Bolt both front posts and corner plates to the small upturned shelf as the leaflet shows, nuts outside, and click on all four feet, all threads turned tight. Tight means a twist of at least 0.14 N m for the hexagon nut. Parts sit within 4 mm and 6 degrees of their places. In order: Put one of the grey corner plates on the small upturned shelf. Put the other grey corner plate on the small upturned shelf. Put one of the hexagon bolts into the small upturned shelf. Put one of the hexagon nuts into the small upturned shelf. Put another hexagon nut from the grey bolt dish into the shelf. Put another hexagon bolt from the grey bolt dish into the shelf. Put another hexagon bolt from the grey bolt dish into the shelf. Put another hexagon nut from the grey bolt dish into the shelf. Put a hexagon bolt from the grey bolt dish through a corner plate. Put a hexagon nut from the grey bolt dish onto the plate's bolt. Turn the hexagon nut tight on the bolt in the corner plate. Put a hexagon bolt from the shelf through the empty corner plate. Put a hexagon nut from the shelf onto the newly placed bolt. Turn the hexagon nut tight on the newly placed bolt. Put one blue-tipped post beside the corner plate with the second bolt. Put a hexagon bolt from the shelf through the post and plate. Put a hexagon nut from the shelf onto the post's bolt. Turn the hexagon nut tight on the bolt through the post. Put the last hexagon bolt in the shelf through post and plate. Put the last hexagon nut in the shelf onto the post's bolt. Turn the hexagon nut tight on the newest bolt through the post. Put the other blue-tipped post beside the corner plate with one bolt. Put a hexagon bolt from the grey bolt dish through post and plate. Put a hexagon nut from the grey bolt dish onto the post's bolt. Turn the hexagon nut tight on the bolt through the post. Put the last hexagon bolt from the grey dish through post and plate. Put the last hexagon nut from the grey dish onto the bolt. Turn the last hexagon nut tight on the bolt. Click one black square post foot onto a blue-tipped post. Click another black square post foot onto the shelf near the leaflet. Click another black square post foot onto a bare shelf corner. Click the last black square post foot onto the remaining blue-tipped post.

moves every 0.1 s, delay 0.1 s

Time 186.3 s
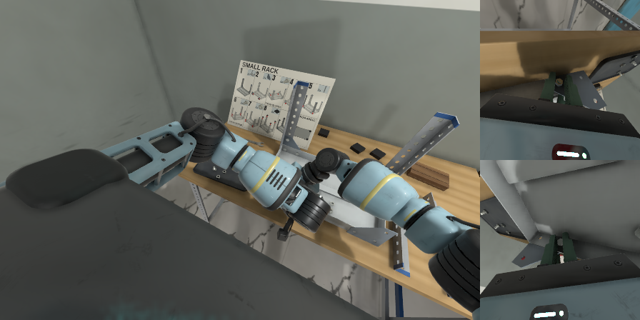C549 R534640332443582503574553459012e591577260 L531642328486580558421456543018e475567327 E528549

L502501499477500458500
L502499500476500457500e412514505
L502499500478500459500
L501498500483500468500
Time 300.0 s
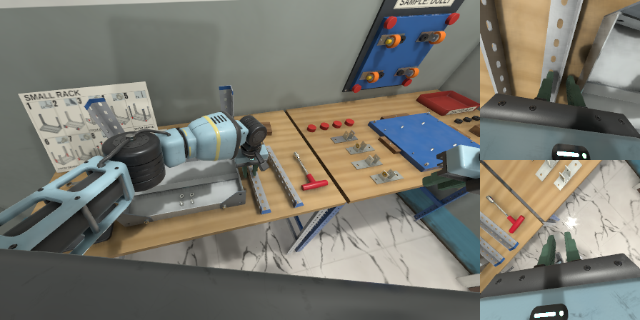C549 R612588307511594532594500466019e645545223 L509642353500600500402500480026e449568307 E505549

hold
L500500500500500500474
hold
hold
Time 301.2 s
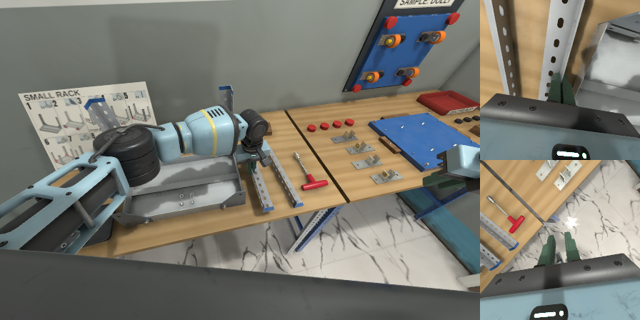C549 R612588307511594532594500466019e645544222 L511633350503600500402502478002e447565308 E505549

L520463461497492489500e476489504
L514461456496490487500e469493502
L503461454494488487500e462495500
L488463458493486488500e454497497
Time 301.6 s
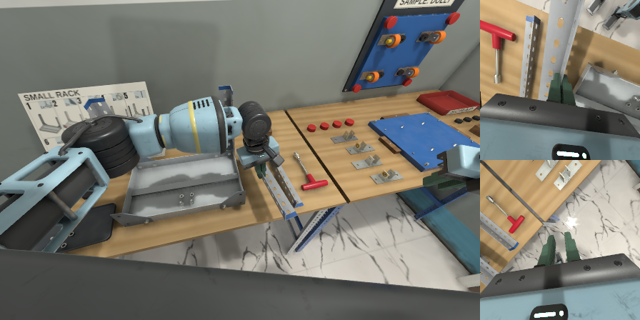C549 R612588307511594532594500466019e645544222 L517617333519598497408517465002e436561310 E505549

L474468464492484489500e449499493
L462476473491482492500e445499488
L453483481491481496500e445499484
L449491490491481499500e448497481
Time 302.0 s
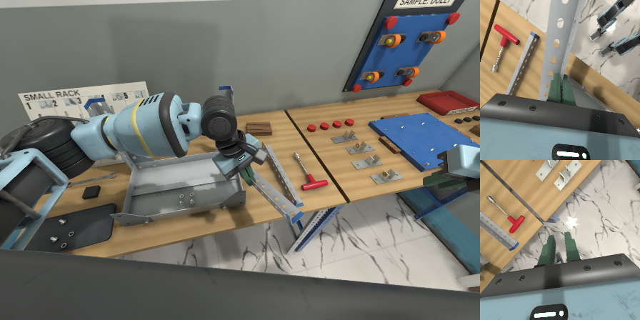C549 R612588307511594532594500466019e645545222 L505605319533594493422523441002e415560307 E505549

L447497498492481501500
L447502506493480503500
L449506510494480505500
L452510514495481506500
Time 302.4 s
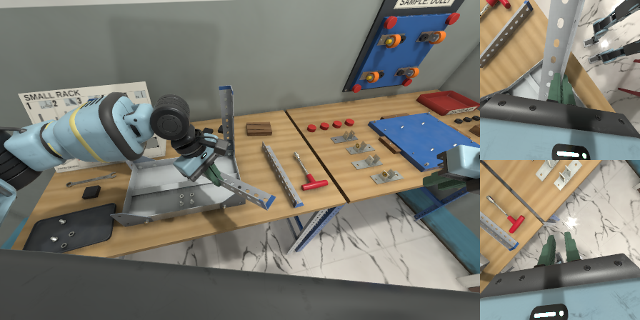C549 R612588307511594532594500466019e645544222 L483605319533594493443514419002e394559299 E505549

L454513518496481507500
L457515521496481508500
L461516523497481508500e489497492
L466518524498482508500e494498495
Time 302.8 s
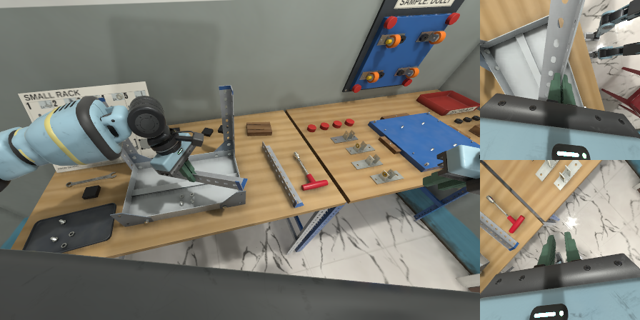C549 R612588307511594532594500466019e645544222 L463611327525597495467503406002e384559291 E505549

L470518524498483508500e498500498
L475517523499485507500
L478518522499486507500
L482516523500487506500
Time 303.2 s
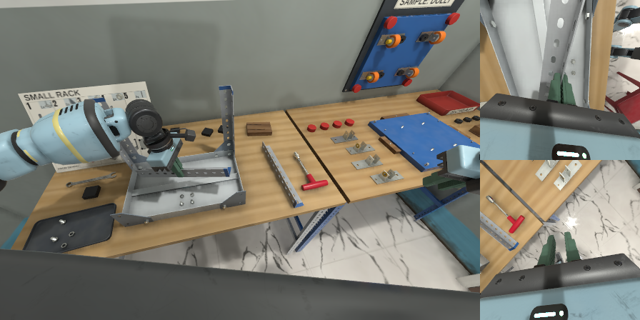C549 R612588307511594532594500466019e645544222 L451619337514599497491499400002e383559290 E505549

L484516522500488506500
L486517522500489506500
L487517523500490505500
L489517523501490505500
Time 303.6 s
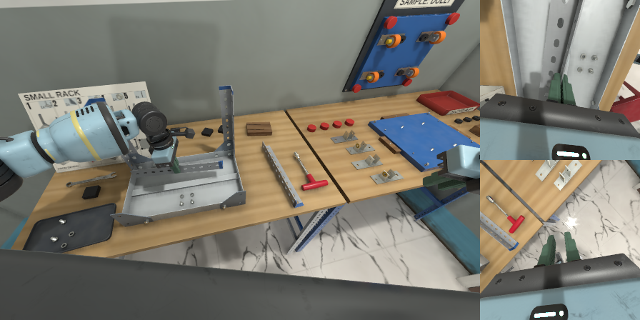C549 R612588307511594532594500466019e645544222 L444626347506600499509498400002e386561293 E505549

L490515521501491505500
L494509513501495503500
hold
hold
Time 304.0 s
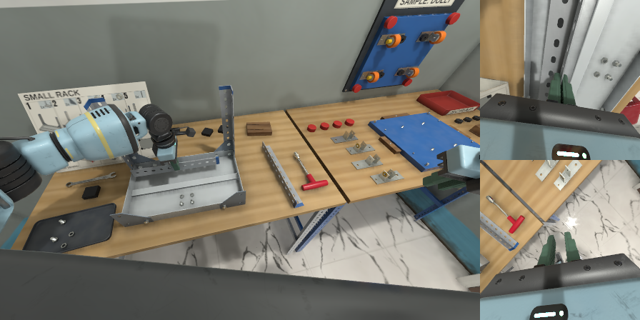C549 R612588307511594532594500466019e645544222 L440632354500600500519500402002e391563296 E505549

hold
L501508498
L501516497
L501519496e503506500
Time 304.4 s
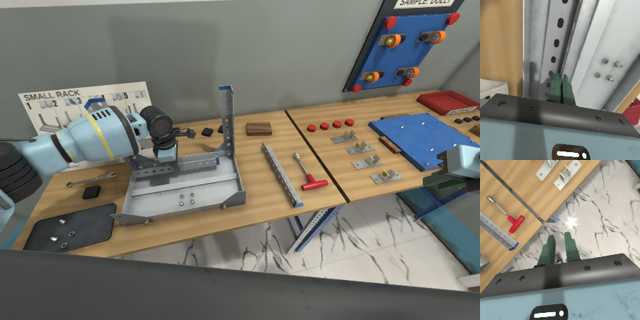C549 R612588307511594532594500466019e645544222 L441634353500600500519500402002e391564296 E505549

L501516498e503504501
L500513498
L500511499
hold
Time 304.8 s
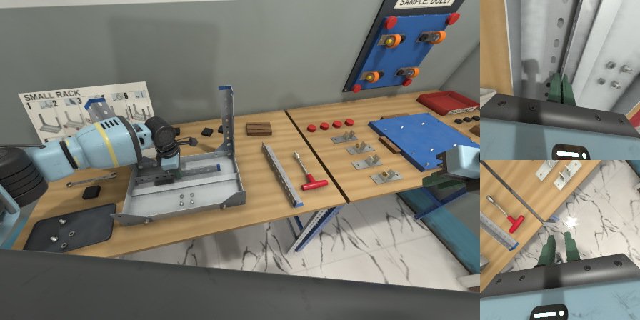C549 R612588307511594532594500466019e645544222 L441642352500600500519500402002e392567296 E505549

L501501500500500500522
hold
hold
hold
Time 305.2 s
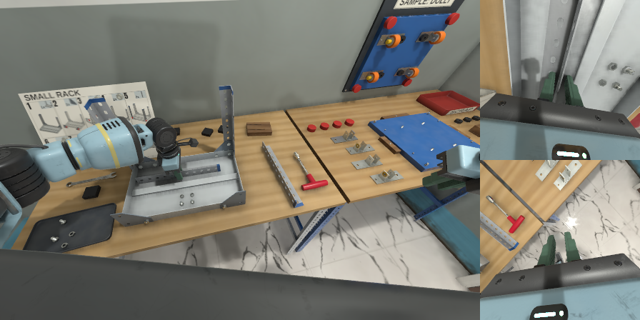C549 R612588307511594532594500466019e645545223 L441642352500600500519500402024e393567296 E505549

hold
hold
L500486500
L500474500500502500500
L501473501500509500503
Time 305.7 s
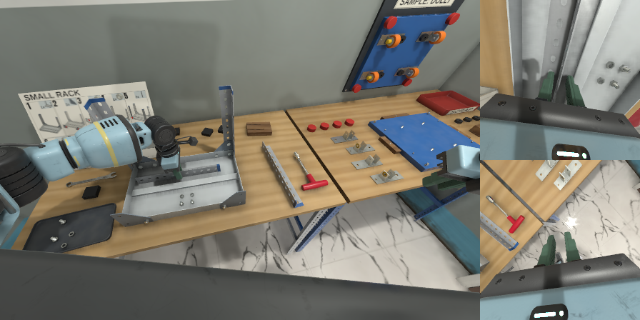C549 R612588307511594532594500466019e645545222 L441638352500600500519500402024e392567296 E505549

L502483500500516500500
L504488501500521500500
L505492501500525500500
L507493501500526500500e504493504
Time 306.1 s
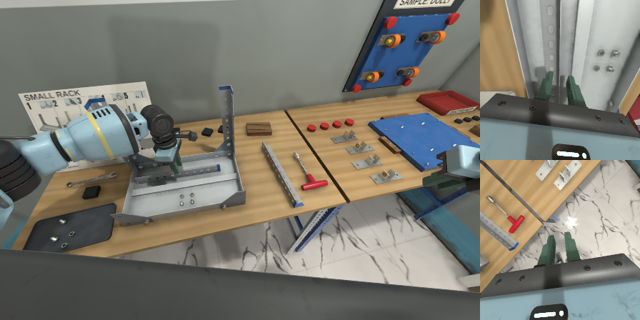C549 R612588307511594532594500466019e645544223 L442631353500600500494500400027e391563296 E505549

L507493501500526500500
L509493502500527500500
L510494502500529500500
L512493503501531500500
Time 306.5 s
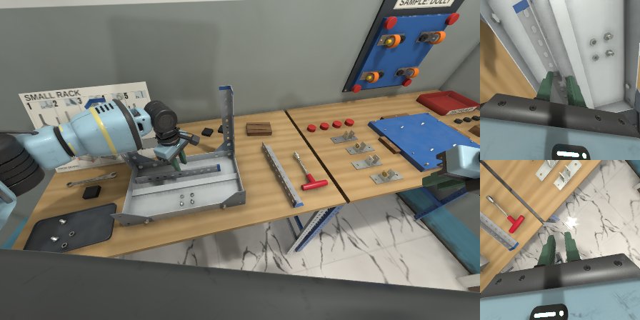C549 R612588307511594532594500466019e645545223 L446629353500600500455500411027e393561298 E505549

L513494503501532500500
L515495503500533500500e511495508
L517495503500534500500e512494508
L518496503500535500500e513496508
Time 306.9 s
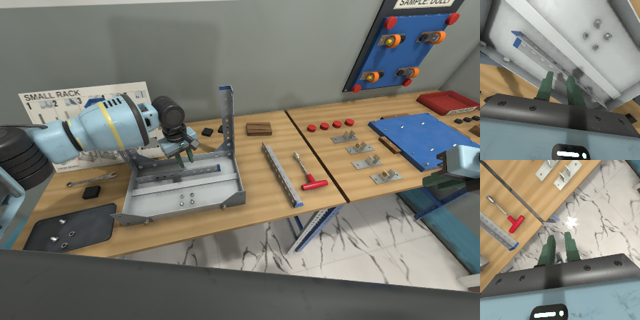C549 R612588307511594532594500466019e645544223 L451626355500600500419500442027e397560300 E505549

L518496504500536500500
L518498504501537500500
L518498504501537500500
L518500503500536500500
